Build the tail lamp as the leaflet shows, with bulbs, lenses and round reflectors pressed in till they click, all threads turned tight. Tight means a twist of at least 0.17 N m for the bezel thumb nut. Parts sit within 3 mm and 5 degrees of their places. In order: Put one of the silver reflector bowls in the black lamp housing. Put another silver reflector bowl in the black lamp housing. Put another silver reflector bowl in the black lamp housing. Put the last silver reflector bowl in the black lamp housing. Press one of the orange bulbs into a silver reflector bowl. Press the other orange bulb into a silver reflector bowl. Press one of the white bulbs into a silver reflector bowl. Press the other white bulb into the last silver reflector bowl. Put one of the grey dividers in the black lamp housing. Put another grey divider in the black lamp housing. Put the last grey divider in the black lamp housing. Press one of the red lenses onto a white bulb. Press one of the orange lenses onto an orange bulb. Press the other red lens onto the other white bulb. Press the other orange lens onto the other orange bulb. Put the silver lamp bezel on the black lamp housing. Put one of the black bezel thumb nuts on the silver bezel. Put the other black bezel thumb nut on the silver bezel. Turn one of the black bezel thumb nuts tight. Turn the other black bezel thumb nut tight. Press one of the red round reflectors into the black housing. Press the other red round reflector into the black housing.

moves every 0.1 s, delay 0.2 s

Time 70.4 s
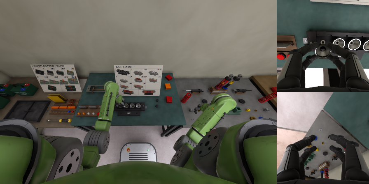C557 R617672315511599511437499578038t518473647i518527647m482527647r482473647e559638258 L457686341501600501600499502022t518519646i518481646m482480646r482520646e451625264 E500557

L500510502i501513496m501514495r501487496
L500505500i501512496m501514495r501487496
L500501499i501513495m501514495r501487495
Li501513495m501514495r501487495
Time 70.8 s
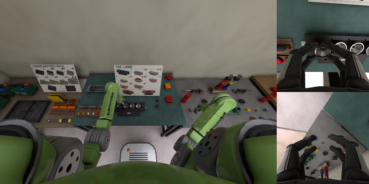C557 R617673315511599511437499578038t518473647i518527647m482527647r482473647e559638257 L457691343501600500600499502022t518519646i518481646m482480646r482520646e451626265 E500557

Li501513495m501514495r501487495
Li501513496m501514495r501487496
Li501512496m501514495r501487496
Li501512496m501514495r501487496
